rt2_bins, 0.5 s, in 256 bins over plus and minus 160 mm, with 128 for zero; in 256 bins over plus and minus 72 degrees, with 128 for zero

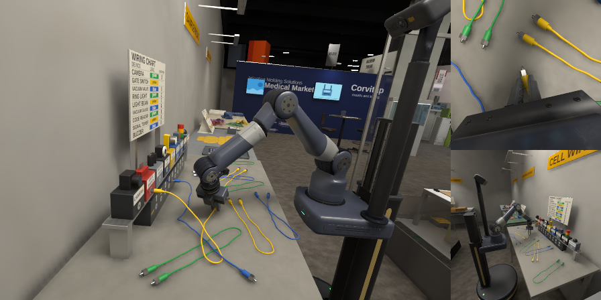R 530 92 21, -19 -47 -86, -93 37 0, 12. Base. Camera 529 899 474, -2 -97 -26, -100 0 9

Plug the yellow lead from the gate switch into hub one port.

0 157 142 158 127 121 182 254 128 128 128
